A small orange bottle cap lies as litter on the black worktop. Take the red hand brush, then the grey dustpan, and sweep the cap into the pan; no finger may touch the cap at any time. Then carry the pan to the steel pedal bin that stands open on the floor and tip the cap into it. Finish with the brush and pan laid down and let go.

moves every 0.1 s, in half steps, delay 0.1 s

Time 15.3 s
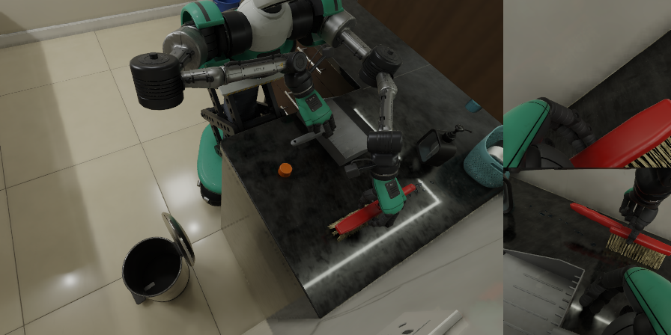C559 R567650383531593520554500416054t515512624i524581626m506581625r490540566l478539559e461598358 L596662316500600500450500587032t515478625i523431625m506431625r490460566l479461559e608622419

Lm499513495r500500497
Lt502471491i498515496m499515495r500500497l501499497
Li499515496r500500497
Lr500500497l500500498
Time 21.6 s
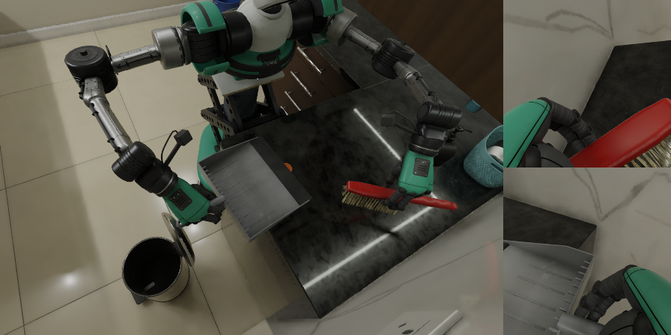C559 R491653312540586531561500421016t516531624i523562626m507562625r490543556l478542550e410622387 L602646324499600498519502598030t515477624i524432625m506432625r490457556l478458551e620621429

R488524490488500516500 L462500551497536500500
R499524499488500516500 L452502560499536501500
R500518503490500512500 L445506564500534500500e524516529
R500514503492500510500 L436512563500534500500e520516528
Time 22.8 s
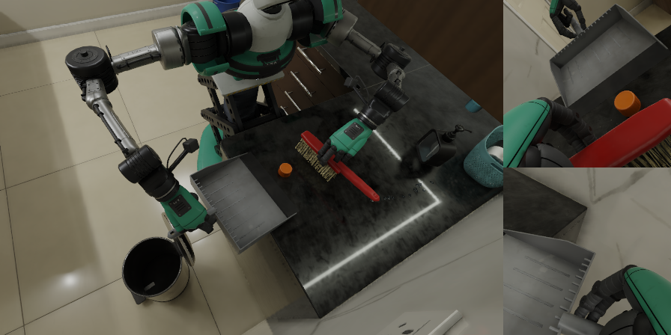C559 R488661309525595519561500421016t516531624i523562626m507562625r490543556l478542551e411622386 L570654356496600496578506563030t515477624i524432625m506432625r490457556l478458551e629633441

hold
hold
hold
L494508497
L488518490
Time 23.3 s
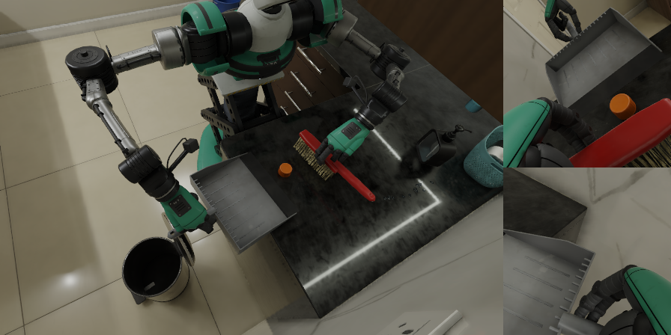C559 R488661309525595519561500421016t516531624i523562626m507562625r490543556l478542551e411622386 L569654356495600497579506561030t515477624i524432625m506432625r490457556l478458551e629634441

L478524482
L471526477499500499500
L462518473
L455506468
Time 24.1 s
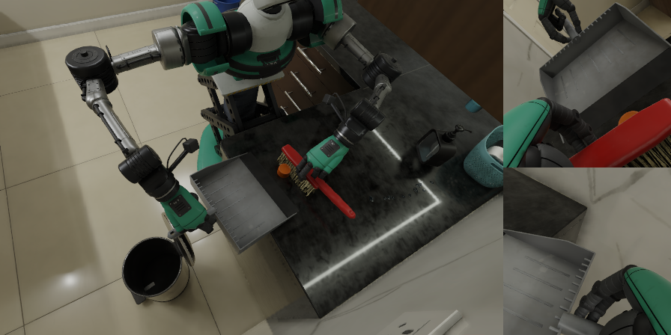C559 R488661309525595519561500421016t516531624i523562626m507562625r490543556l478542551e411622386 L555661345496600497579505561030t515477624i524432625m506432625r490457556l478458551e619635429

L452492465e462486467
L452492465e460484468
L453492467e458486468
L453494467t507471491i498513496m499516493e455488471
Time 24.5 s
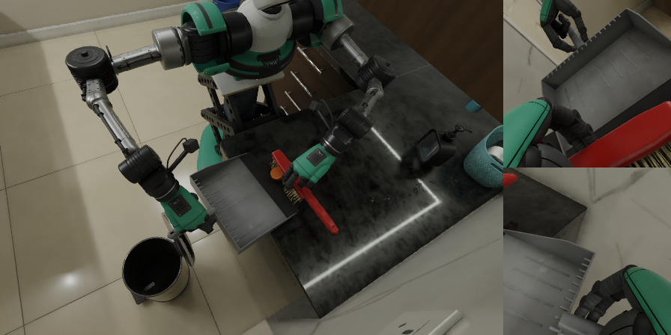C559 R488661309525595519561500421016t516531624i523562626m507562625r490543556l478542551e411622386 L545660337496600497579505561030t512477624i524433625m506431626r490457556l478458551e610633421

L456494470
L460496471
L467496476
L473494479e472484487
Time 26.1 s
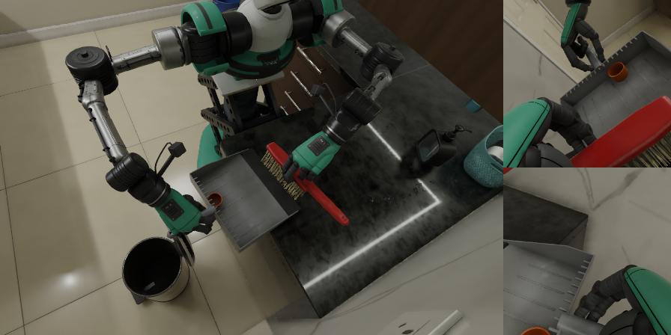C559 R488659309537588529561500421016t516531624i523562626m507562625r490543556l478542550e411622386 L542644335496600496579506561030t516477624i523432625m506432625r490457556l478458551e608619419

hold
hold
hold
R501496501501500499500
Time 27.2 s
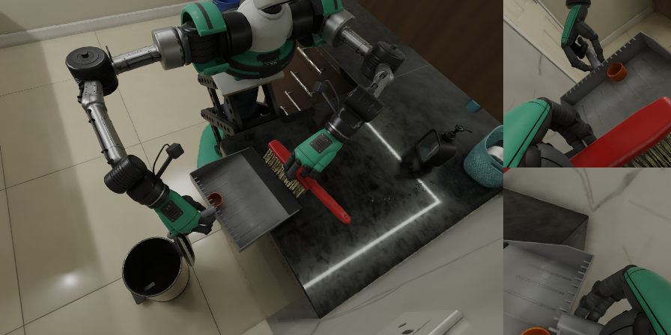C559 R488659308538587530561500421016t516531624i523562626m507562625r490543556l478542550e411622386 L543643336496600496579505561030t515477624i523432625m506432625r490457556l478458551e608619419

R467494508499508493500
R441492513501514489500
R418494517503520489500
R403498518503524492500
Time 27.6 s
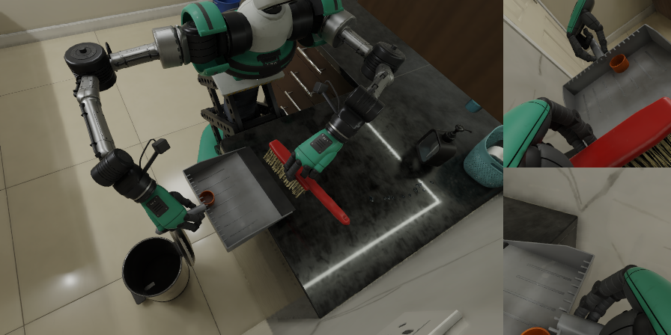C559 R479658310545585526554497416016t516531624i523562626m507562625r490543556l478542550e408624392 L543643336496600496579505561030t515477624i523432625m506432625r490457556l478458551e608619419

R394502520505526493500
R393508522503526494500e478522571
R394512520503526494500e484522569
R394518520502524496500t502527490e488518565
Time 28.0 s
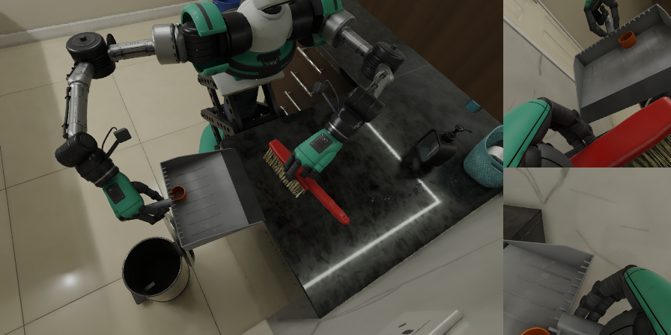C559 R457660314553583518537496407016t516531624i523562626m507562625r490543556l478542550e402628407 L543643336496600496579505561030t515477624i523432625m506432625r490457556l478458551e608619419

R396524522503524497500e493516558
R397528521501526499500
R399530519501526499500
R399528519501526499500
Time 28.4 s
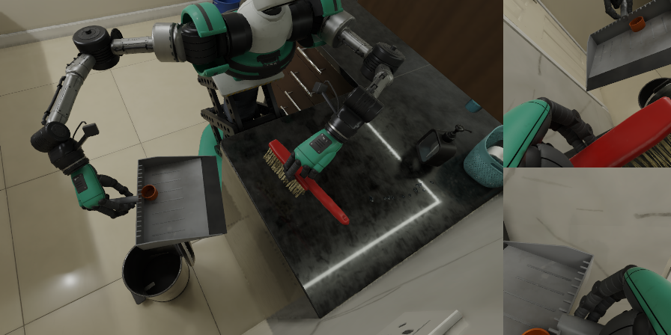C559 R434666317556582507518497402016t515530624i523562626m507561625r490543556l478542550e400631420 L543643336496600496579505561030t515477624i523432625m506432625r490457556l478458551e608619419

R397534521501526499500
R400534521500524500500
R401534519500524500500
R401536519500524500500
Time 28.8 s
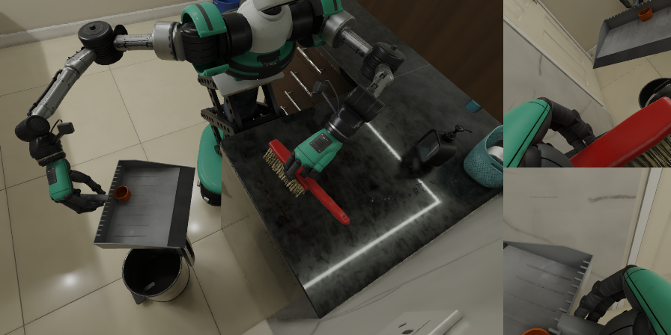C559 R412673321557582497499497400016t515530624i523561626m507561625r490543556l478542550e400633428 L543643336496600496579505561030t515477624i523432625m506432625r490457556l478458551e608619419

R401538519499526499500
R403540518500526497500
R404544517500524500500
R406546515501524501500
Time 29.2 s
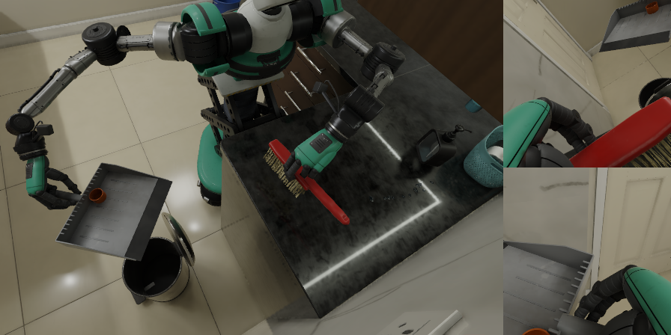C559 R390682324556582487481497402016t515530624i523561626m507561625r490543556l478542550e400636431 L543643336496600496579505561030t515477624i523432625m506432625r490457556l478458551e608619419

R409548515501524501500
R416548514501522504500
R426550511501520504500
R439548507501516504500 Lt501471490
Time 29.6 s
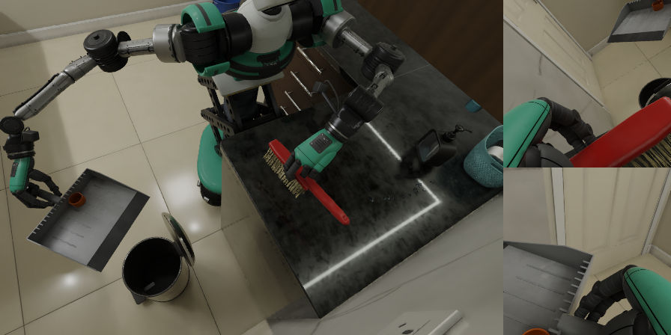C559 R371694326550584479465498407016t515530624i523561626m507561625r490543556l478542550e401640428 L543643336496600496579505561030t515477624i523432625m506432625r490457556l478458551e608619419

R452546503501514504500
R465540500501510504500
R475534499501508504500
R483522499501504504500
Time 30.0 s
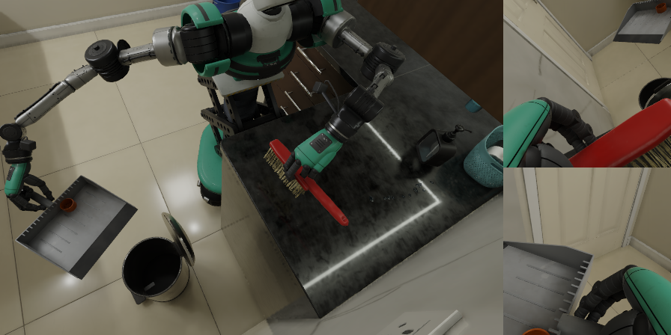C559 R361704327545586476456498410016t515530624i523561626m507561625r490543556l478542550e402644422 L543643336496600496579505561030t514477624i523432625m506432626r490457556l478458551e608619419

R493508501501502501500
hold
hold
hold
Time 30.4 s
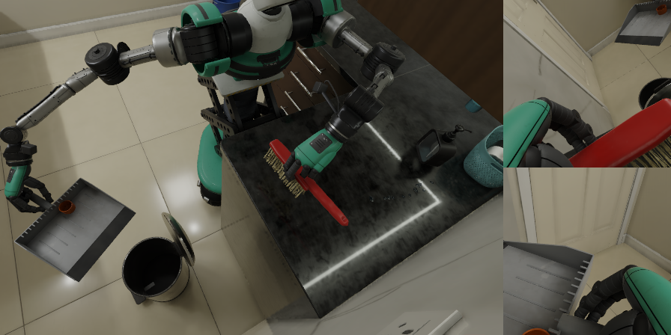C559 R359706327543587476455498411016t515530624i523561626m507561625r490543556l478542550e403645420 L543643336496600496579505561030t514477624i523432625m506432626r490457556l478458551e608619419

R503506500501500504500t503528489i499487495
R506516497505500512500
R509524495509500519500
R512530492510500523500
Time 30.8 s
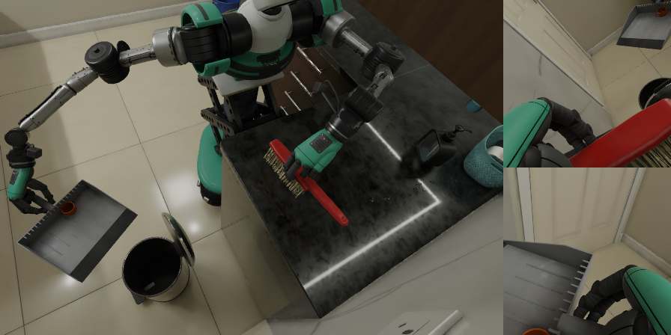C559 R359709326538590479455498411016t515530624i524561625m507561625r490543556l478542550e402644421 L543643336496600496579505561030t514477624i523432625m506432626r490457556l478458551e608619419

R516534491513500526500
R519534488514500528500
R522534485514500528500 Lt503471491m500515494
R523534484514500528500
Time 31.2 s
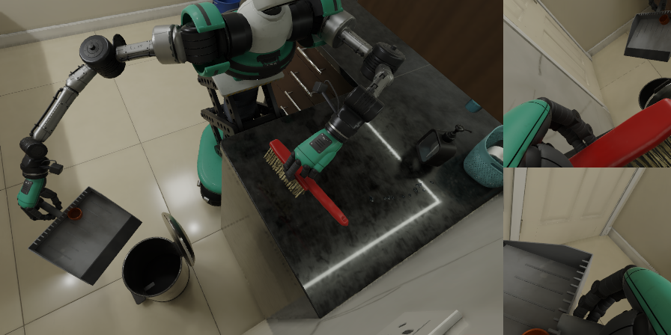C559 R362717324518598488456497410016t515530624i525561625m507561625r490543556l478542550e401639420 L543643336496600496579505561030t514477624i523432625m506432626r490457556l478458551e608619419

R526530481514500528500
R529528482514500525500e507444437
R536530483515500522500e511470441
R536526483512500522500t504528489m498486493e512488451
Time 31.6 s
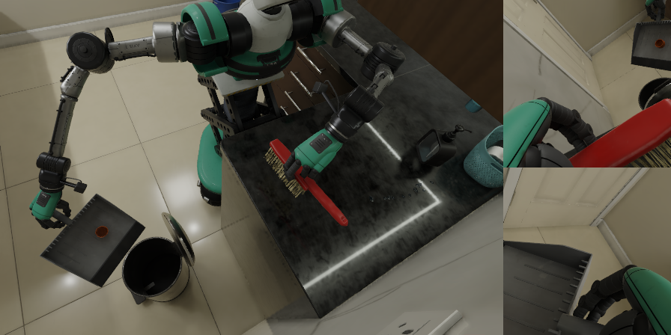C559 R367725321498600499457499410016t515530624i525561625m507561625r490543556l478542550e401627409 L543643336496600496579505561030t514477624i524432625m507432625r490457556l478458551e608619419

R539524481512502525500e513500455
R542520475513502526500e518506451
R547516471514500528500m500487494e523506442
R547514474514500528500
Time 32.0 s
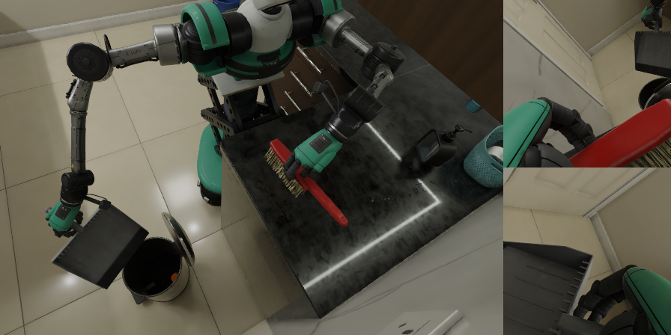C559 R376731316479597509457499410016t515530624i525561625m505561625r490543556l478542550e405626398 L543643336496600496579505561030t514477624i524432625m507432625r490457556l478458551e608619419

R545510475512500525500
R542506478510500520500 Lt504471491
R538504482509500519500
R532502485509500516500
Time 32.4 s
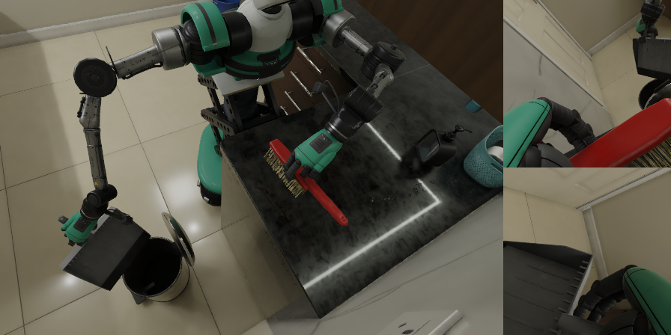C559 R385733311462591517457499410016t516530624i525561625m506561625r490543556l478542550e411628387 L543643336496600496579505561030t515477624i524432625m507432625r490457556l478458551e608619419

R525502488508500512500
R519500491504500507500e514512482
R512498495503500506500e506508495
R504498499
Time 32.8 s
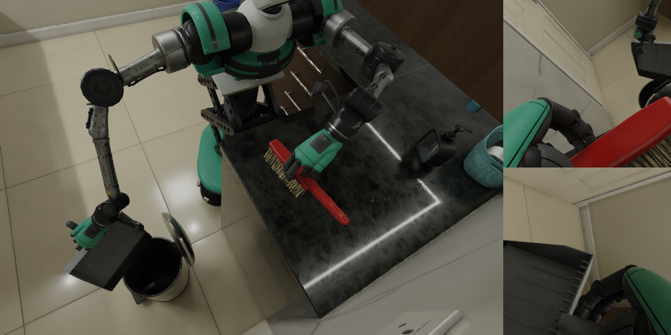C559 R389734309454586521457500410016t516530624i525561625m506561625r490543556l478542550e415630381 L543643336496600496579505561030t516477624i524432625m507432625r490457556l478458551e608619419

hold
hold
hold
R494474497497498494500 L507498499500494500500
R489450491492496488500 L516500497500488500500
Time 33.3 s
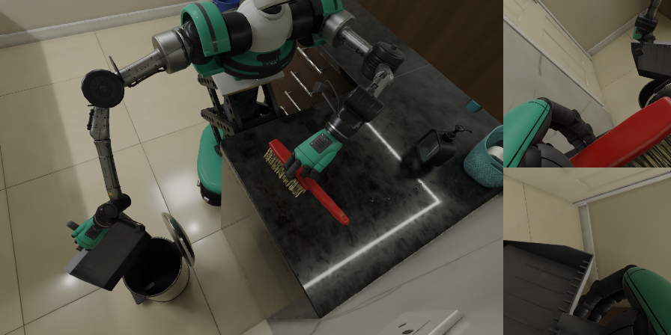C559 R389734309453586522457500410016t516530624i525561625m506561625r490543556l478542550e416630380 L543643336496600496579505561030t516477624i524432625m507432625r490457556l478458551e608619419

R485428487490494483500 L523500495500484500500
R485412484488492475500 L526500493500480500500
R484400485487492471500 L530500489500476500500
R488394487486490470500 L532502490500474500500
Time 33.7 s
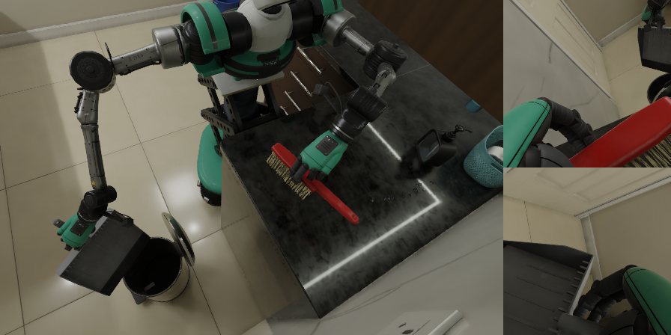C559 R387720306464592515461499408016t516530624i525561625m506561625r490543556l478542550e408625391 L547644334497600496571505570030t516477624i524432625m507432625r490457556l478458551e610618421

R495394488486488470500 L532502490501476499500
R505394490487488468500e480492559 L533502489501476499500e510486508
R514398495487488465500e485498552 L533502489500474497500
R523402498487486465500e488502543 L533502489499474499500
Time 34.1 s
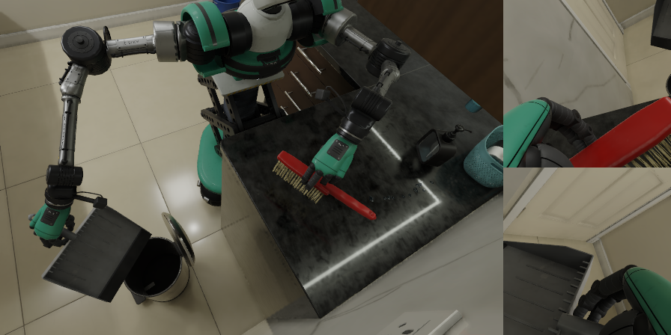C559 R387698303484599504468498405016t516530624i525562625m506561625r490543556l478542550e402622405 L554645332498600496557504582030t516477624i524432625m507432625r490457556l478458551e613617423

R534408502489486467500e491506535 L532500490500476500500
R547412504492484467500 L530502492501476499500
R561418507493482469500 L532504490501476499500
R570424509494482470500 L532502487501476499500
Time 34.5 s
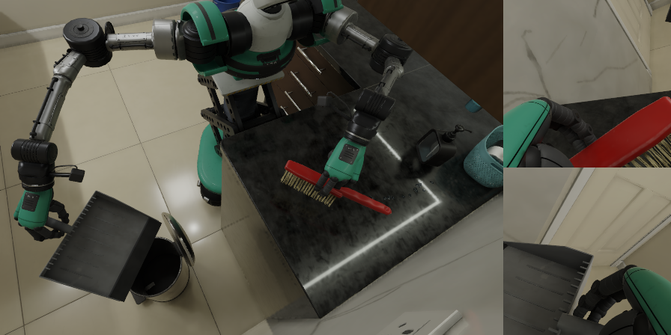C559 R394679303508600496478497403016t516530624i525562625m506561625r490543556l478542550e400622413 L561646329500600497540503591030t516477624i524432625m507432625r490457556l478458551e614615424

R580434511496482471500 L533500489501474499500
R587442513496482474500 L532500490499474499500
R591452514498482477500 L533502489499474499500
R596458516501484480500e500508500 L532502487501476499500
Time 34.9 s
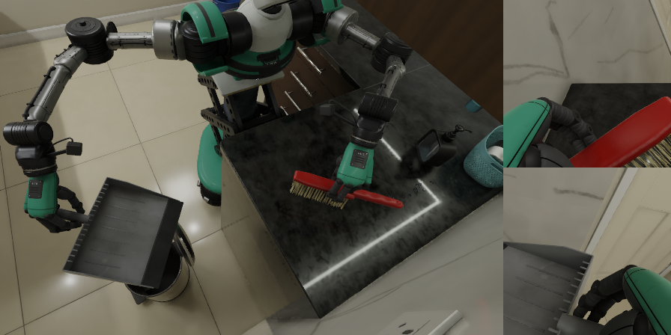C559 R411664305527596494491496401016t516530624i525562625m506561625r490543556l478542550e399623417 L568647326501600497522502597030t516477624i524432625m507432625r490457556l478458551e615614425

R598464516501484483500e500508497 L530502489501476499500
R600468518501484483500t504528489i497486495e500506500 L530502489501476499500
R601474522502484485500e502506493 L532502490500476500500
R601478522502484487500 L532500490499476499500
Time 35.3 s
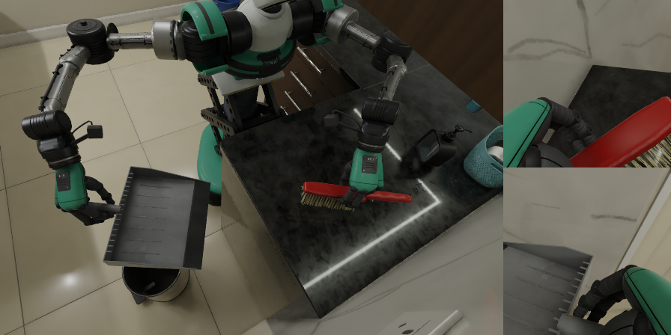C559 R432656309539592498502497400016t516530624i525562625m506561625r490543556l478542550e399624417 L575648324502600499504501600030t516477624i524432625m507432625r490457556l478458551e614612424

R601482522501484489500 L533500489500474497500
R601482525501486489500 L530500489501474499500
R599488529502486490500 L529504490501476499500
R599490529500486492500 L532502490501476499500e489490497
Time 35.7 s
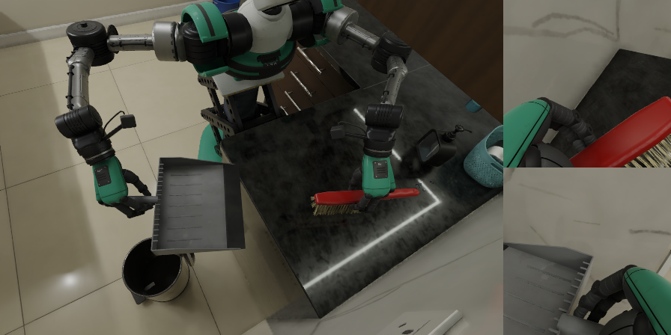C559 R454652314545589503513497401016t516530624i524562625m506561625r490543556l478542550e400624416 L582649321503600500485501599030t516477624i524432625m507432625r490457556l478458551e613612423

R599492529500486492500e504502478 L532500487499476499500
R600494530502488493500e504502475 L532500487499476499500
R600496533500488494500e507500469 L530506489501476499500
R599498534502488496500 L529508490501476499500
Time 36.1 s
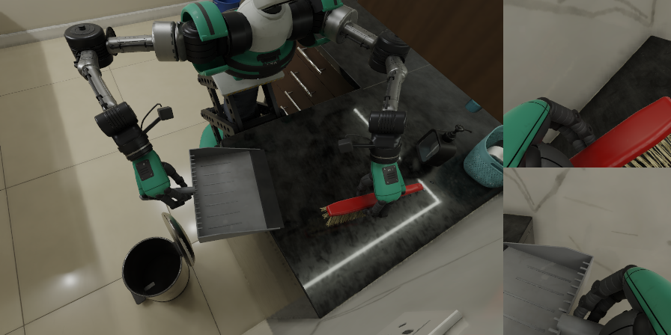C559 R476651320548587508523497403016t516530624i524562625m506561625r490543556l478542550e401624411 L589650318504600501467501594030t516477624i524432625m507432625r490457556l478458551e610611421

R599500534502488496500 L524518491501480499500
R597504536502488496500 L519530494500484500500
R597506536500488497500 L513534496499490499500
R597506536500488497500 L510534499499494499500
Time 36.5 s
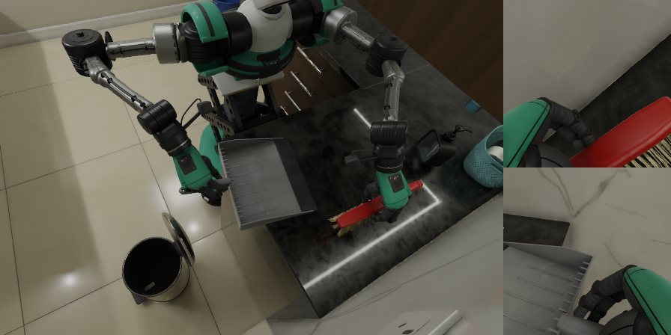C559 R498652328548586513532497405016t516530624i524562625m506561625r490543556l478542550e403622402 L595654316504600502453500588030t516477624i524432625m507432625r490457556l478458551e607612419

R597508539500490497500 L506526500500496500500
R594512539499490499500 L503518500
R590516537500490500500 L500508500500498500500
R585520534499492501500
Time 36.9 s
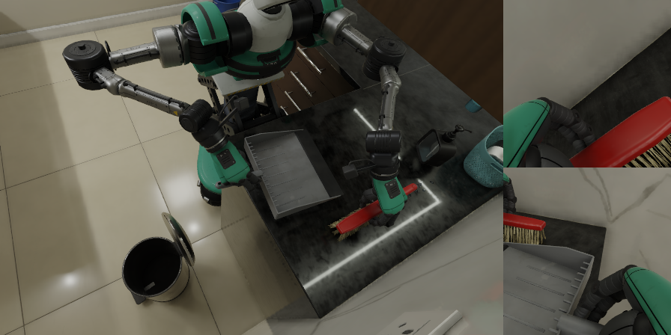C559 R519654336547587517539497408016t516530624i524562625m506561625r490543556l478542550e409621389 L596661316504600502450500587030t516477624i524432625m507432625r490457556l478458551e607615419

R572522532498494504500
R558524528497494508500
R539520519498496513500e540496458
R522514512498500513500e534492469
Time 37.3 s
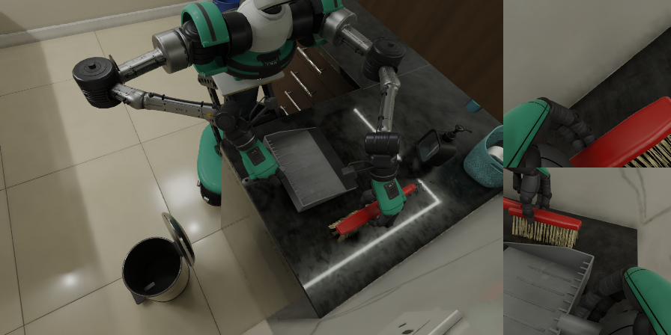C559 R535659343542589518545497411016t516530624i524562625m506561625r490543556l478542550e419622376 L596661316504600502449500586030t516477624i524432625m507432625r490457556l478458551e607616419

R511506506497500511500
R505508506498500510500
hold
R501500501
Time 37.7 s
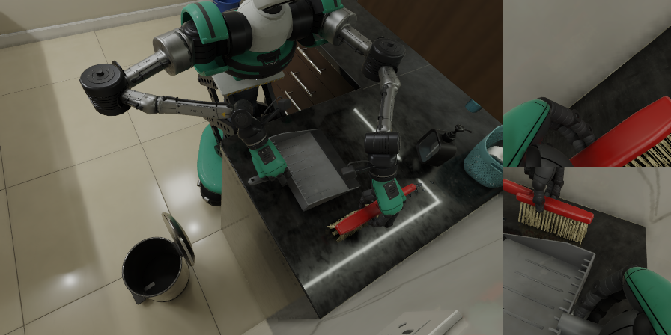C559 R538662345534593516545500411016t516530624i524561625m506561625r490543556l478542551e425621370 L596661316504600502450500586030t516477624i524432625m507432625r490457556l478458551e607616419

Li499513497m498515494
hold
Rt503522493i498489496m500490496 Lt502477494i499510498m499512496
Rt501507498i499496499m500497499 Lt500492499i499504499m501504499
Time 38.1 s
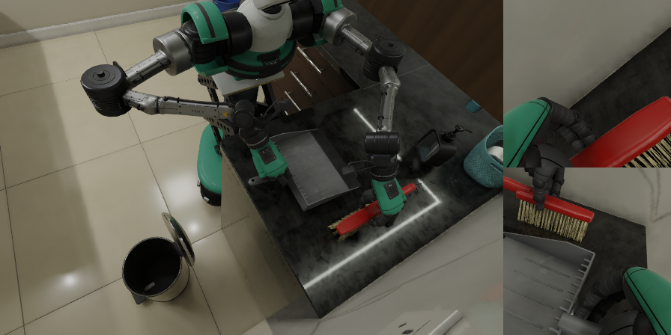C559 R538663345533593516545500411016t516530624i524561625m506561625r490543556l478542551e425621370 L596661316504600502449500586030t516477624i524432626m506432625r490457556l478458551e607616419

Rt500499500i500501500m500501500 Lt500501500i499500500m501500500
Rt500499500 Lt500501500i500499500m501499500
Rt500499500i500502500m500502500 L499498501t500501500i500498500m500498500
Rt500499500i500502500m500502500 Lt500501500i500497500m500497500
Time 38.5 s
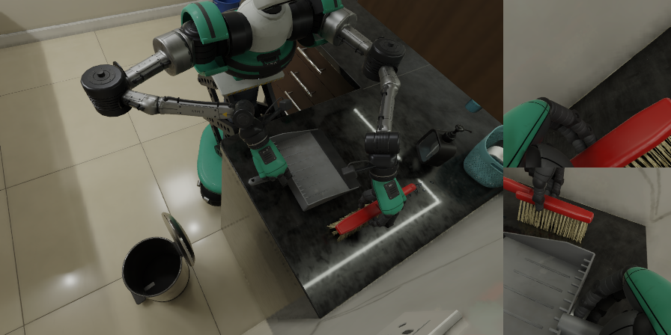C559 R538663345533593516545500411020t515528625i524563625m506563626r490543556l478542551e425621370 L596661316504600502449500586034t516480625i524431626m507431626r490457556l478458551e607616419

Rt500495500i500506500m500506500r500499501l500499501 Lt500504499i500495499m500494499r500501501l500501501
R500500500t500491500i500510500m500510500r500499502 Lt500508499i500490499m500490499r500501502
Rt500491500i499511500m500511500r500498506l501498505 Lt500506500i500492500r500502506l500501504
Rr500499504l501499504 Lm499495500r500501504l501501503
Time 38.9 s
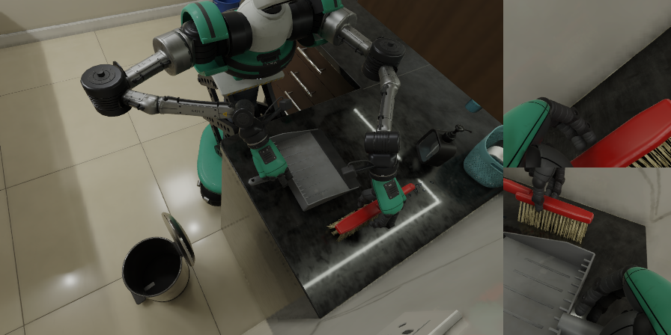C559 R538662345533593516545500411031t515523625i524569626m506569626r490542557l478541551e425621370 L596661316504600502450500586044t516484624i524425625m507424625r490458557l478459551e607616419

Rr500499506l501499506 Lr500502504l501501506
Rr500499505 Lt500499500r500502503
Rr500498503l500499504 Lr500501503l500501504
Rr500500502l500500502 Ll500500502
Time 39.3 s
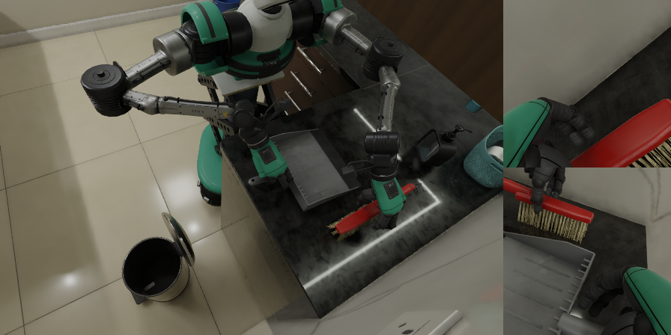C559 R538663345533593517545500411044t515517625i523576625m506576626r490541564l479540558e425621370 L596661316504600502450500586053t515487625i524420625m506420625r490461562l479460557e607616419

R500496500t500498500i500502500m500502500r500500501l500500501 L501496501t500503500i500497500m500497500r500500502
R500476500t500493500i500507500m500507500 L501476501t500505500i500495500m500495500r500499502
R500452503 L499450501
R500432503 L497428506e494464503
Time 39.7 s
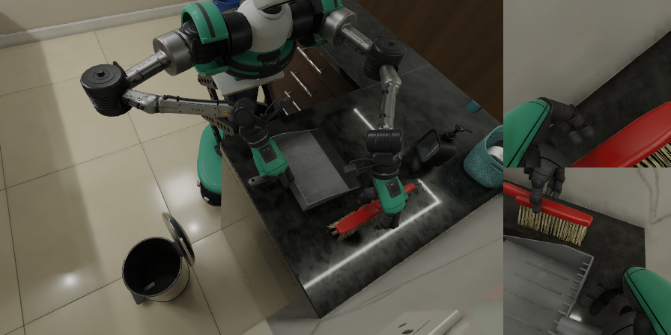C559 R538659345533593517545500411052t515513625i524581626m506581626r490540566l478539560e425621370 L596658316504600502450500586059t515490624i524416626m506416625r490460566l478461559e607615419

R500420500 L495420510i500499500e494456505
R500422500 L492422512e495462507
R500432500 L491432514
R500444500 L494444514
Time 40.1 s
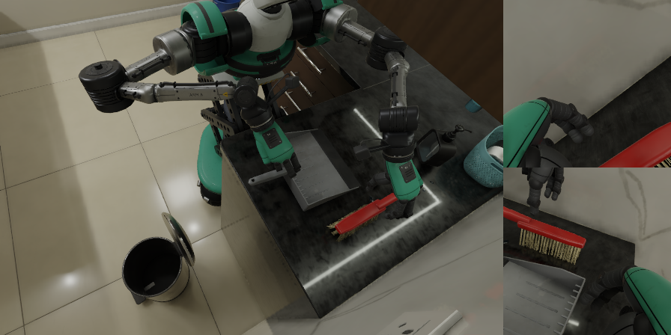C559 R538643345533593516545500411058t515511625i524583625m506583626r490540566l478539560e427617369 L595642318504600502449500586062t515492624i524415625m506415625r490460566l478461559e606607419

R500456500 L494456511
R500474500 L495476507
hold
hold
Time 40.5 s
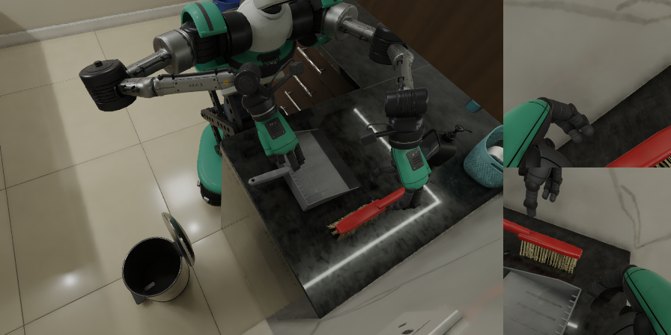C559 R538635345533593516545500411058t515511625i524583625m506583626r490540566l478539560e428615368 L594634320504600502449500586062t515492624i524415626m506415625r490460566l478461559e605603420

hold
hold
hold
hold
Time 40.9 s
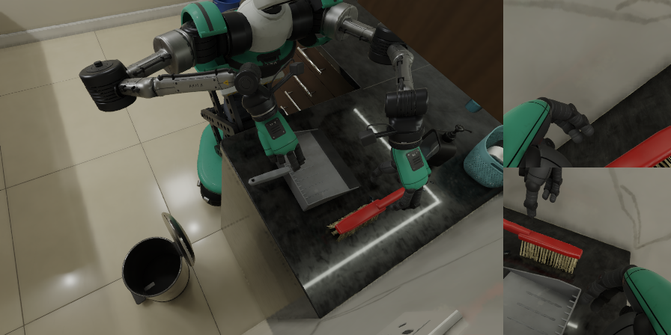C559 R538636345533593516545500411058t515511625i524583625m506583626r490540566l478539560e428615368 L594634320504600502449500586062t515492624i524415626m506415625r490460566l478461559e605603420

hold
hold
hold
hold
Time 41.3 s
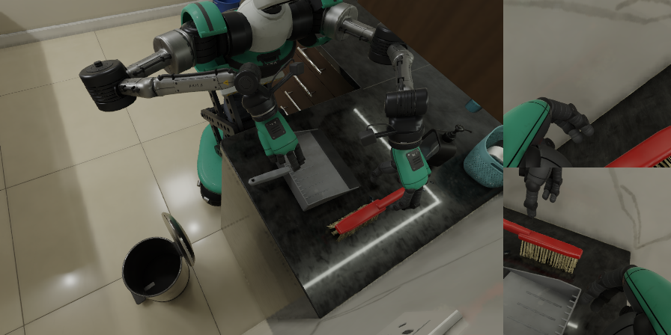C559 R538636345533593516545500411058t515511625i524583625m506583626r490540566l478539560e428615368 L594634320504600502449500586062t515492624i524415626m506415625r490460566l478461559e605603420

done
